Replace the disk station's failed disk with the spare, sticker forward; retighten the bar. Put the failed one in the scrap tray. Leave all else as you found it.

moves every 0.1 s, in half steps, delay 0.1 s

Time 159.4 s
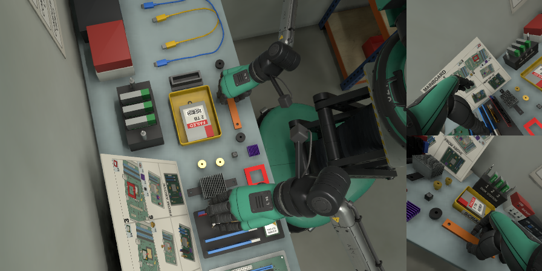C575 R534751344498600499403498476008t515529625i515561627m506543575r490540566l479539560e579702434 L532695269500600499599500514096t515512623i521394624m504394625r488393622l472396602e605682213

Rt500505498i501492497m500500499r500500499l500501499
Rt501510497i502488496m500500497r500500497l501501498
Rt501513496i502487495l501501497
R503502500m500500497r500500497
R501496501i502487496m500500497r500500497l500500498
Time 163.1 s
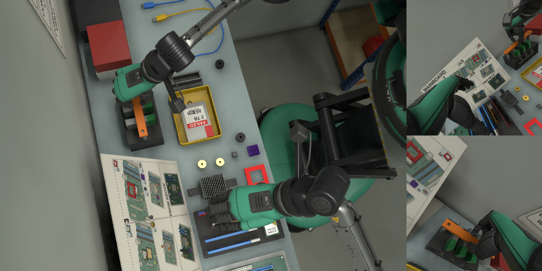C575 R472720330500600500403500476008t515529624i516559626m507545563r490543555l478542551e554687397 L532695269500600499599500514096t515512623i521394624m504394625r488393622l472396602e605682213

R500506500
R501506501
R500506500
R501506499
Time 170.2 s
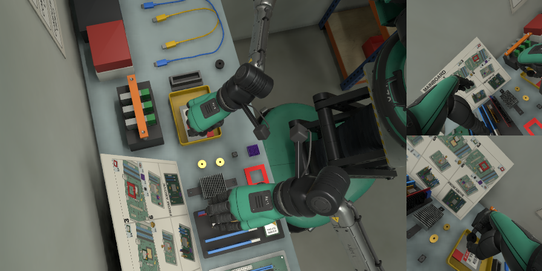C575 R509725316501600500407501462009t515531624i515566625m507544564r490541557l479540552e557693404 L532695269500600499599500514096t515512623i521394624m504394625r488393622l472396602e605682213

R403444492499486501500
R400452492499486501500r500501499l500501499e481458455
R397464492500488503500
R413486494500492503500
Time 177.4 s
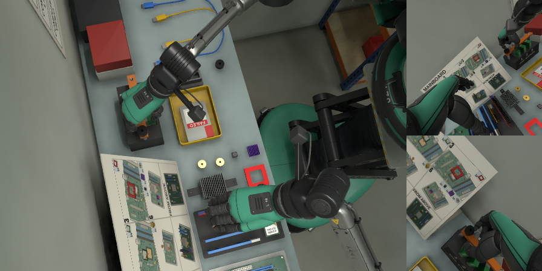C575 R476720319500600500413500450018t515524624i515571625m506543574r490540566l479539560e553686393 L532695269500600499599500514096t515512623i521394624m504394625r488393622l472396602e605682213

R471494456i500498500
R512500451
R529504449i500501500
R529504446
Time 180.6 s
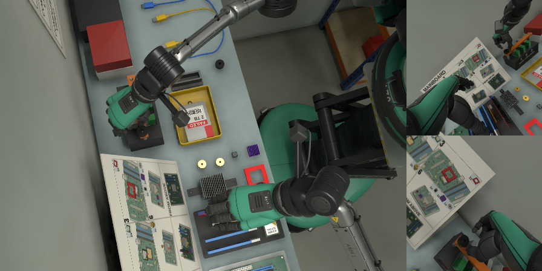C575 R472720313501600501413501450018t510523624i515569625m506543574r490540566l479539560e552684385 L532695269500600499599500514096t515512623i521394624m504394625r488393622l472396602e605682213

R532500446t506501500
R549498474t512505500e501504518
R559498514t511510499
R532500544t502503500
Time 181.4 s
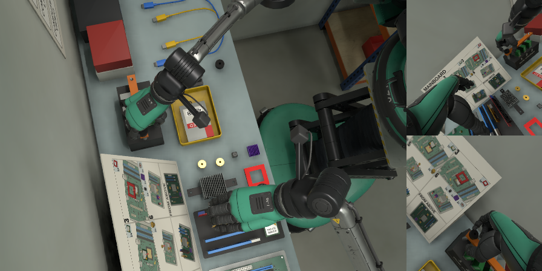C575 R479719317500600500414500450021t515524624i515576626m506543574r490540566l479539560e553686394 L532695268500600500599500514096t515512623i521394624m504394625r488393622l472396602e605682213

R440500488i499491499
R471498459i500498500
R512498451
R529500449i500501500
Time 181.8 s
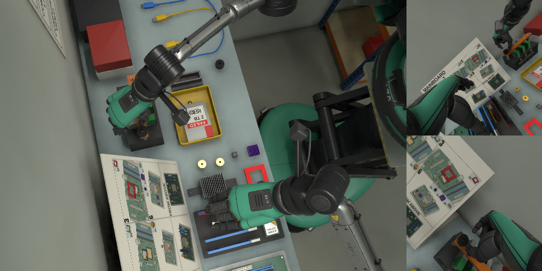C575 R472720313500600500413501450018t510523624i515569625m506543574r490540566l479539560e552684385 L532695269500600499599500514096t515512623i521394624m504394625r488393622l472396602e605682213

R532500446
R549498474t512505501e501506518
R565496508t515510501
R532500541t504505500
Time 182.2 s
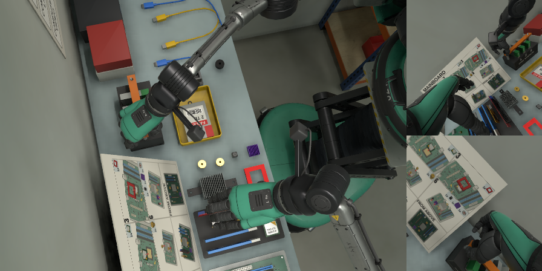C575 R482720309500600500413500450018t517523625i515570625m506543574r490540566l479539560e553686389 L532695269500600500599500514096t515512623i521394624m504394625r488393622l472396602e605682213

R491500546t499501500
R474502551t497499500
R472502558
R460502548
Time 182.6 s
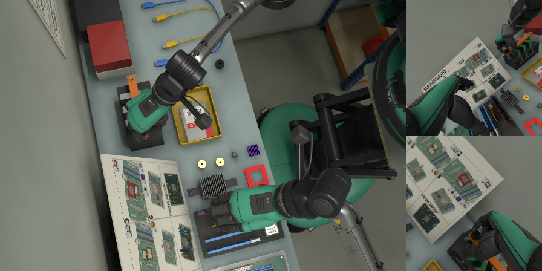C575 R481719314500600499415499448021t515524625i519577626m506543574r490540566l479539560e553687394 L532695268500600500599500514096t515512623i521394624m504394625r488393622l472396602e605682212

R454504526i495492499
R484500480
R510498458i500498500
R518496464i501500500
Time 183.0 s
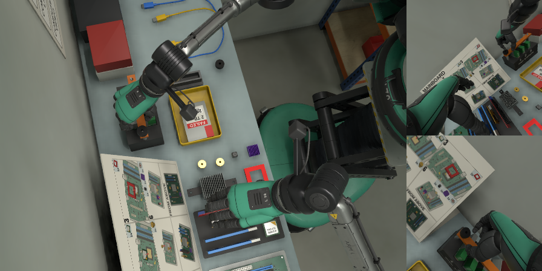C575 R476720315501600500413500450017t515524625i514570625m506543574r490540566l479539560e553686390 L531695270500600499599500514096t515512623i521394624m504394625r488393622l472396602e605682213

hold
hold
hold
hold
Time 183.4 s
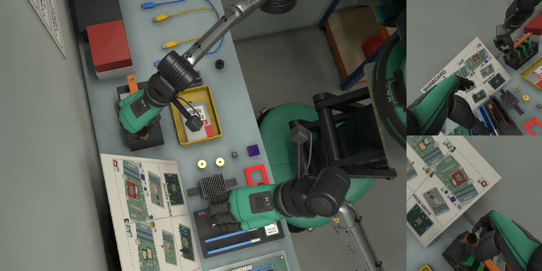C575 R477720313500600500413500450018t515524625i515570625m506543574r490540566l479539560e553686389 L532695269500600499599500514096t515512623i521394624m504394625r488393622l472396602e605682213

hold
R500500497
R500500497
hold
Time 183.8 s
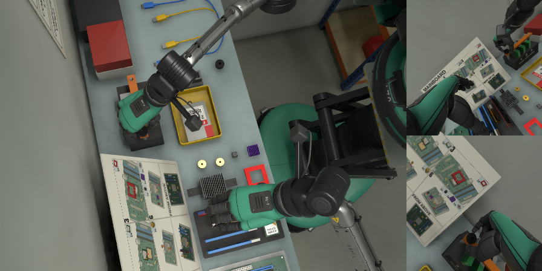C575 R477720313500600500413500450018t515524625i515570625m506543574r490540566l479539560e553686389 L532695269500600499599500514096t515512623i521394624m504394625r488393622l472396602e605682213

hold
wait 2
Rt500506500i500495500
hold
Rt500506500i500495500
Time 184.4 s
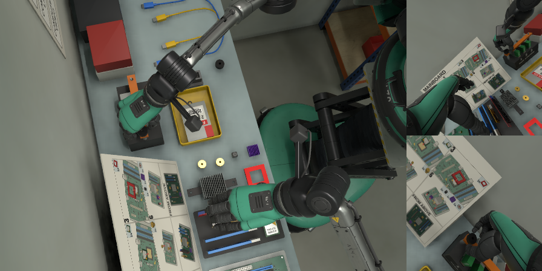C575 R477720313500600500413500450014t515527625i515567626m506543574r490540566l479539560e553686389 L532695269500600499599500514096t515512623i521394624m504394625r488393622l472396602e605682213

Rt500500499i500495500
Rt500505499i500496499
Rt501512497i501489497m500500498r500500498l500501498
Rt501519494i502483494m500500497r500500497l501500497
Rt502520494i503483494m500500497r500500497l501500497
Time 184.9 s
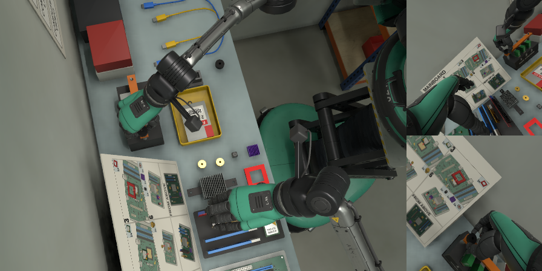C575 R477720313500600500413500450010t515529624i515564625m506543572r490540564l479539558e553686389 L532695269500600499599500514096t515512623i521394624m504394625r488393622l472396602e605682213

R500500500500504500500t501520494i503482494m500500497r500500497l501500497
R500498500500512500500m500500497r500500497
R500498500500520500500t500514496i502488496m500500497r500500497l500500498
R500500500500528500500t500509498i501492498m500500497r500500497l500500498
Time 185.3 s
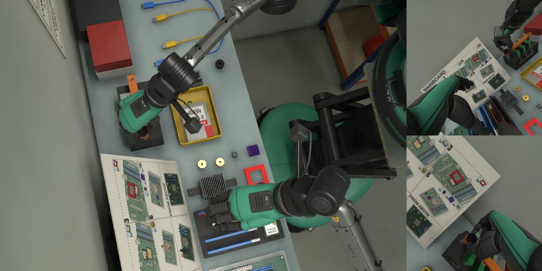C575 R477720313500600500410500457010t515529624i515564625m507543568r490540560l479539555e553686388 L532695269500600499599500514096t515512623i521394624m504394625r488393622l472396602e605682213

R500500500500532500500m500500497l500500498e498490491
R500498500500534500500t502510498m500500497r500501498l500501498
R501498501500534500500t504510498
R501500501500534500500t505511498i501491498m500501498r500501499l500501499
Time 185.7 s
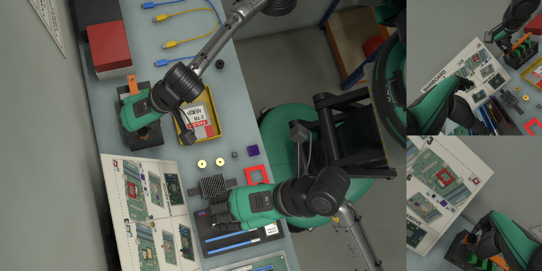C575 R477720313500600499402500479010t512529624i516564625m507543565r490541558l479540552e552684386 L532695269500600499599500514096t515512623i521394624m504394625r488393622l472396602e605682213

R501500501501534501500t505513497i501489497r499501499l500501499
R500500503503536500500t506514496i501487496m500501499
R500498500500498500500t507516495i501485495r500501499l500501499
Rt509516495r500501499
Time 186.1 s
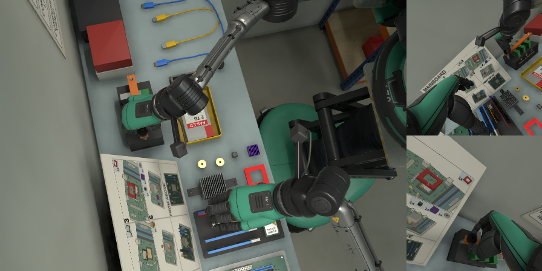C575 R477720312500600500400500495010t510529624i515564625m507545563r490542557l478541551e552684383 L532695269500600499599500514096t515512623i521394624m504394625r488393622l472396602e605682213

Ri502486496r500501499
R501498501r500501499
hold
Rt507515496i501488496
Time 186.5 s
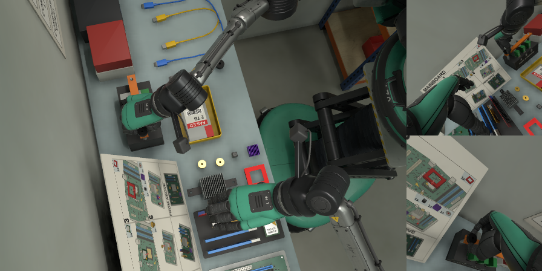C575 R477720313500600499401500490010t512529624i516564625m507545563r490543556l478542551e552684384 L532695269500600499599500514096t515512623i521394624m504394625r488393622l472396602e605682213

Rt503507499i500494499
Rt500499500i499500500
R501496501t500499500i500501500
R501496501t501498500i500501500
R500494500t501498500i501502500
R500492500t500496500i500503500
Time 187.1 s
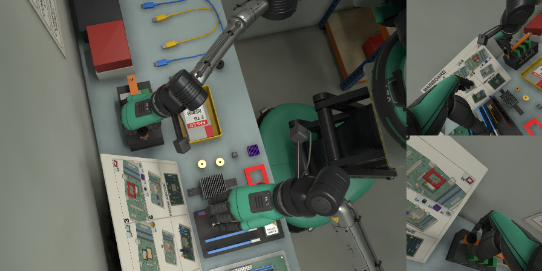C575 R477719313500600499401500490014t512527624i516566626m507545563r490543556l478542551e552684384 L532695269500600499599500514096t515512623i521394624m504394625r488393622l472396602e605682213

R503480500t502493500i500507500m500499505r500498504l500499504
R503466500m500500506r500499503l500499503
R516462518t502497500i499503500m500500506r500498506l501498506
R538470544500498500500m500500506r500499504l500499503
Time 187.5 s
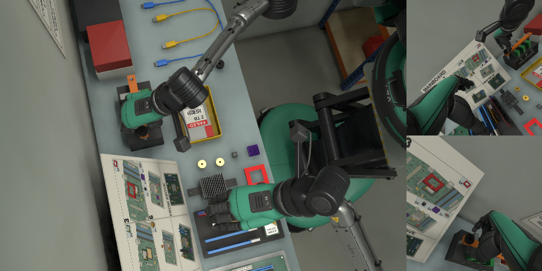C575 R478714313500600499401500490023t513520624i516573626m507544568r490541559l478541554e552682385 L532695269500600499599500514096t515512623i521394624m504394625r488393622l472396602e605682213

R555492569500496500500t501500500l500500503
R566514583500494500500m500500503r500500502l500500502e521522608
R570534585500494497500t501500500r500500502e529524609
R570544585500494497500r500500502e539524608
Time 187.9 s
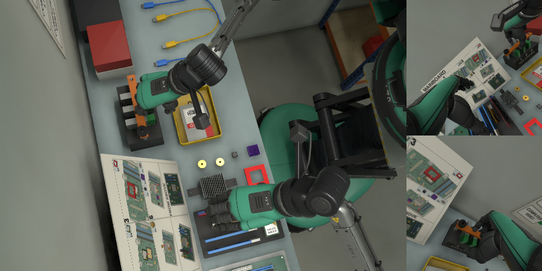C575 R489714327498600499401498487023t514520624i515573626m507544573r490540563l478540558e556686406 L532695269500600500599500514096t515512623i521394624m504394625r488393622l472396602e605682213

R570550582500494497500r500500502l501500501
R570548582501494499500
R570548582501494499500
R572548584501494499500
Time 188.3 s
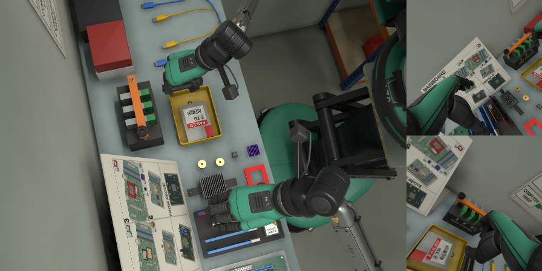C575 R503723344499600499401499483023t515520624i515573626m507544574r490540566l479539559e567691427 L532695269500600500599500514096t515512623i521394624m504394625r488393622l472396602e605682213

R572548584500494497500
R570548582500494497500
R567548582500494497500
R568548579501494499500
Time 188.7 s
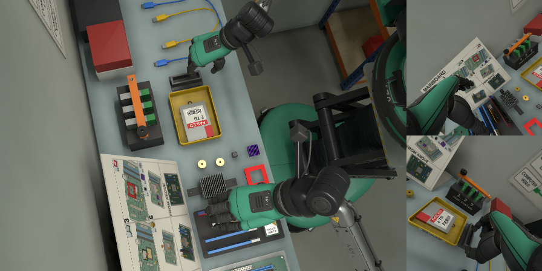C575 R517733360499600500402499479023t515520624i515573626m507544574r490540566l479540559e584689444 L532695269500600500599500514096t515512623i521394624m504394625r488393622l472396602e605682213

R553546560
R532544538
R513532518500498497500
R504516504
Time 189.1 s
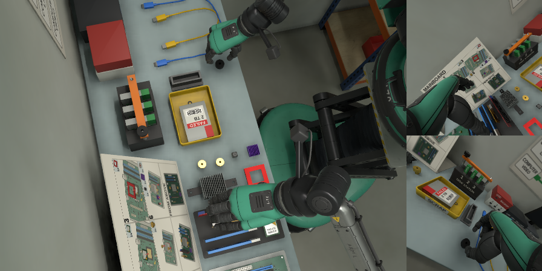C575 R527743372499600500403499477023t515520624i515573626m507544574r490540566l479540559e594685451 L532695269500600499599500514096t515512623i521394624m504394625r488393622l472396602e605682213

R500504500
hold
hold
hold
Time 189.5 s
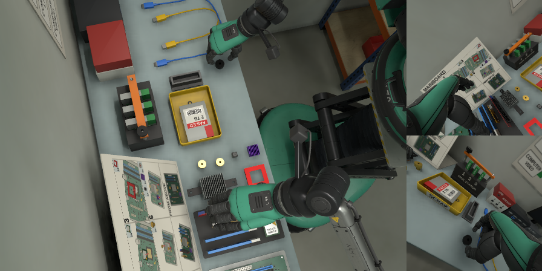C575 R527744372500600500403500476023t515520624i515573626m507544574r490540566l479540559e594685451 L532695269500600499599500514096t515512623i521394624m504394625r488393622l472396602e605682213

R500510500
R500520500
R500524500
R499518499
R500518500
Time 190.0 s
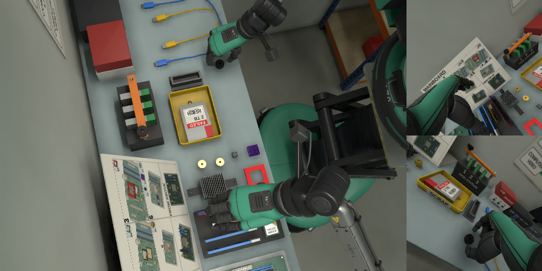C575 R527747372500600500403500476023t515520624i515573626m507544574r490540566l479540559e594686450 L532695269500600499599500514096t515512623i521394624m504394625r488393622l472396602e605682213

R500516500
R501510501
hold
R500500500
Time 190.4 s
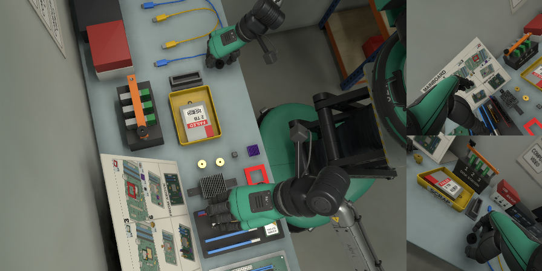C575 R527750372500600500403500476023t515520624i515573626m507544574r490540566l479540559e594687450 L532695269500600499599500514096t515512623i521394624m504394625r488393622l472396602e605682213

hold
Rt500503500i500495500
Rt500505500i500493500
Rt500505500i500493499
Rt500504500i500493499
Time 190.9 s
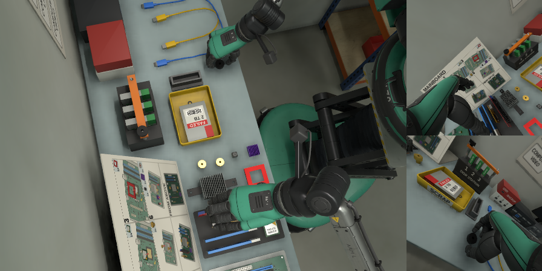C575 R526750372500600500403500476017t515524624i515568626m507544574r490540566l479540559e594687450 L532695269500600499599500514096t515512623i521394624m504394625r488393622l472396602e605682213

Rt500504500i500494500
Rt500504500
Rt500503499i500498499
Rt500507498i501494497m500500498r500500498l500500499
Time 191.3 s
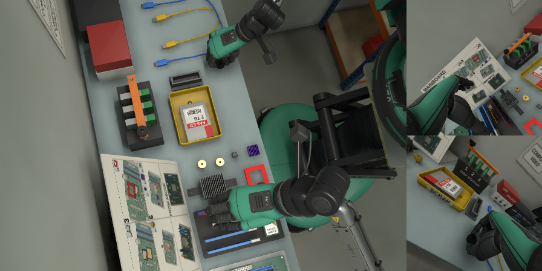C575 R526750372500600500403500476013t515526625i515564626m507544574r490540566l479540559e594687450 L532695269500600499599500514096t515512623i521394624m504394625r488393622l472396602e605682213

Rt501511497i502490496m500500497r500500497l500500497
Rm500500497
R500496500i502490497m500500497r500500497l501500498
R499476499m500500497r500500497l501501498
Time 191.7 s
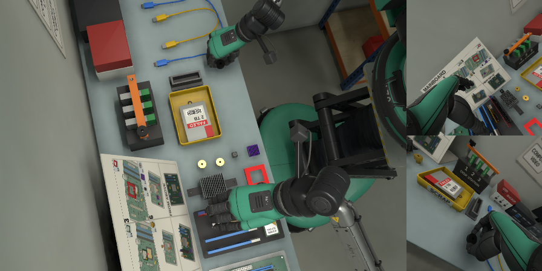C575 R526750372500600500403500476011t515527624i516563625m507544571r490540563l479540556e594687450 L532695269500600499599500514096t515512623i521394624m504394625r488393622l472396602e605682213

R490454495m500500497l500501498
R465438486500496500500m500500497r500500497l500500498e475490490
R442434475500492500500m500500497l500500498e457498477
R422436466500490500500m500500497r500501497l500501498e442506464
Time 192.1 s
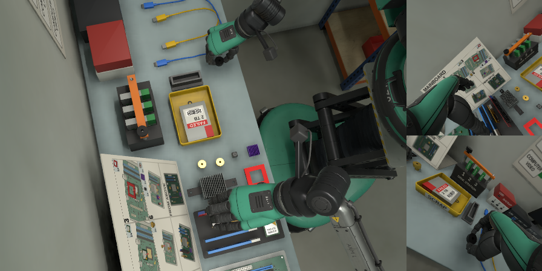C575 R522741370500600500403500475011t515527624i516563625m507544567r491540559l479540554e589686448 L532695269500600499599500514096t515512623i521394624m504394625r488393622l472396602e605682213

R414440462500488500500
R410444461500486500500m500501498l500501498
R410444461499488501500m500501498r499501499
R412446461499488501500
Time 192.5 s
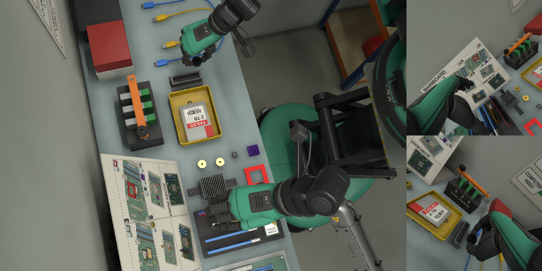C575 R504729362501600500406501466011t515528624i516563625m507545564r491541557l478542551e576688438 L532695269500600499599500514096t515512623i521394624m504394625r488393622l472396602e605682213

R412446461501488501500
R410446461501486501500r500502499
R410448461500486503500
R408460462500488503500e448476423
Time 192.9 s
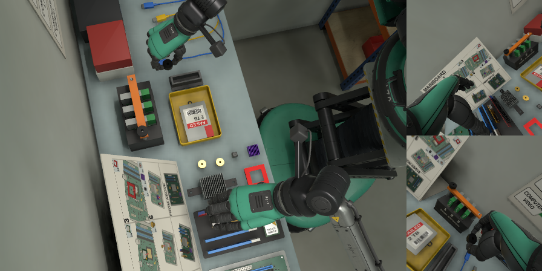C575 R486718354501600500410501457012t515528624i516563625m507545563r490543556l478542551e563686423 L532695269500600499599500514096t515512623i521394624m504394625r488393622l472396602e605682213

R411476462500490503500
R433502472500492503500
R460520483
R482518495
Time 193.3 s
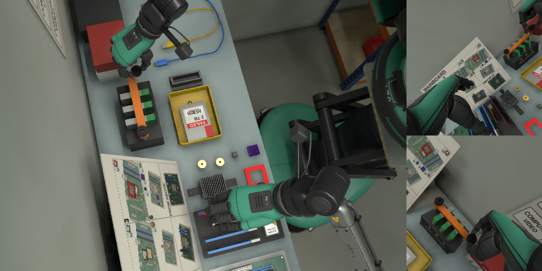C575 R470714347501600500413501451012t515528624i516563625m507545563r490543556l478542551e556683409 L532695269500600499599500514096t515512623i521394624m504394625r488393622l472396602e605682213

hold
R500500503t502510498
hold
hold
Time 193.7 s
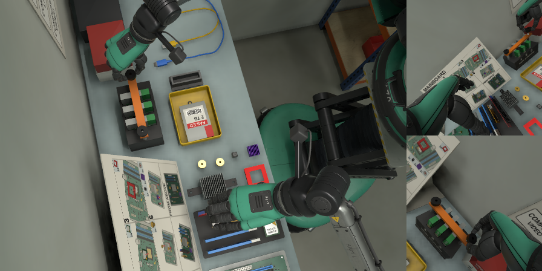C575 R469716347500600500413500451012t516527624i516563625m507545563r490543556l478542551e556684409 L532695269500600499599500514096t515512623i521394624m504394625r488393622l472396602e605682213

hold
R499504499
R497508497
R497510497
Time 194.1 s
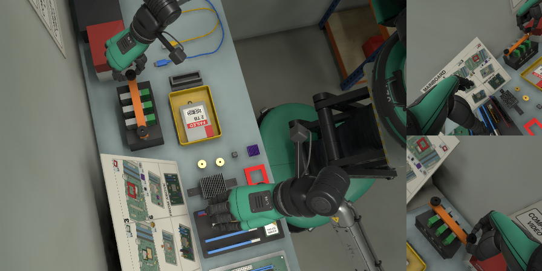C575 R469717347500600500413500451012t516528624i516563625m507545563r490543556l478542551e556684409 L532695269500600499599500514096t515512623i521394624m504394625r488393622l472396602e605682213

R497508500
R499508501
R501510501
hold
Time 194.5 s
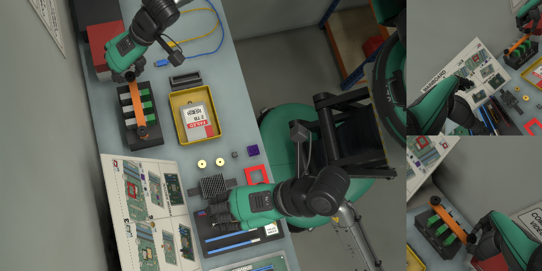C575 R468718347500600500413500451012t517527624i516563625m507545563r490543556l478542551e556685408 L532695269500600499599500514096t515512623i521394624m504394625r488393622l472396602e605682213

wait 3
R500502500t500505499i500495499
Rt500499500i500499500
Ri500501500
R502500496t500498500i500501500
R512500481t500498500i500502500
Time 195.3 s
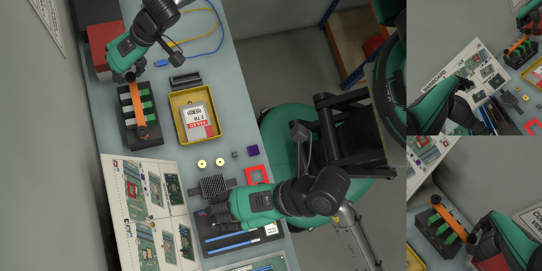C575 R468719347500600500413500451014t516526624i516564625m507545563r490543556l478542551e556685408 L532695269500600499599500514096t515512623i521394624m504394625r488393622l472396602e605682213

R525498468
R536496483i500502500m500499503r500499502l500499501
R535494509i500503500m500499506r500496503l501497503
R509496530t499499500r500499505l500498505
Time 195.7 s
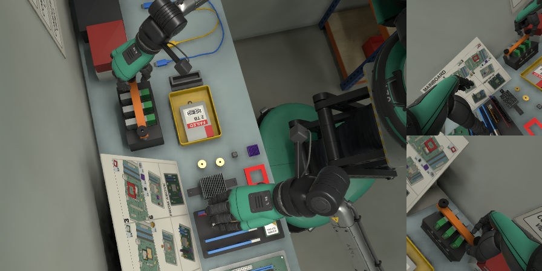C575 R473719343499600500413500451016t516524624i516567625m507544565r490542557l478541551e557686411 L532695269500600499599500514096t515512623i521394624m504394625r488393622l472396602e605682213

R480502540m499500506r500499503
R471504548i499501500m499500505r500500502l500500502
R468506557i498501500r500500502l501500502
R451504532501502499500r500500502
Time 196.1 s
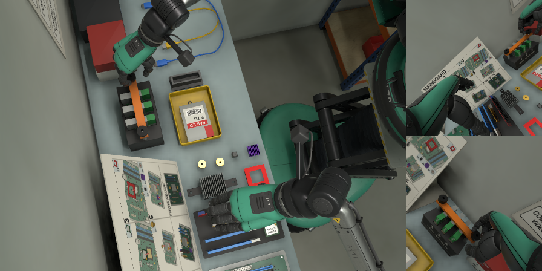C575 R471719349499600500413499450022t516524624i516577626m506544572r490541561l478539556e558686413 L532695268500600500599500514096t515512623i521394624m504394625r488393622l472396602e605682213

R440496488i499492499r500500502
R469494458i500498500m500500501r500500502l500500502e480482445
R512498448r500500502e495494486
R529502446m500500501r500500502l500500502
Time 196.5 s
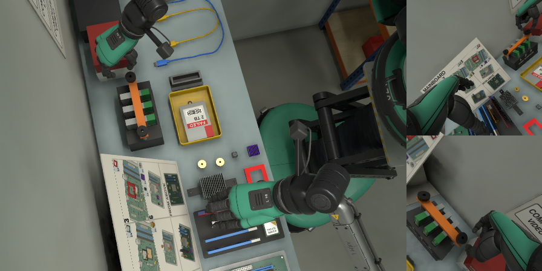C575 R463719348500600500413501451019t513523624i515570625m506544573r490541564l479539558e555683405 L532695270500600499599500514096t515512623i521394624m504394625r488393622l472396602e605682213

R529502446m500500501
R545498475t510508500
R559496517t507510499
R532496544t501503500
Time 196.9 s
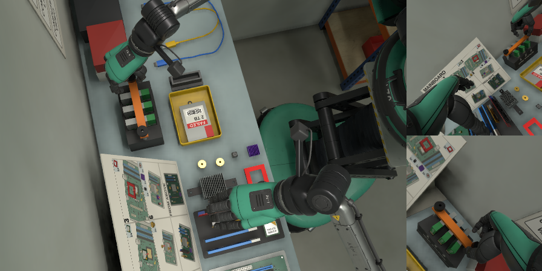C575 R471719342500600501413500451018t516523624i515570625m506544574r490541565l479539560e557685410 L532695269500600499599500514096t515512623i521394624m504394625r488393622l472396602e605682213

R492500548t499500500r500500501
R474504548t498499500
R469506555
R452504528
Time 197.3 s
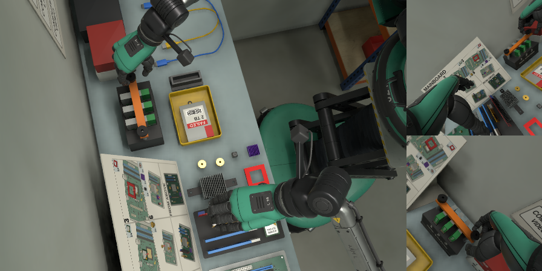C575 R471719349499600500413499450021t516524624i516577626m506544574r490541566l479539560e558686413 L532695269500600500599500514096t515512623i521394624m504394625r488393622l472396602e605682213

R438496486i499492499
R471494456i500498499
R513498450i499500500e496494487
R529502449i500501500
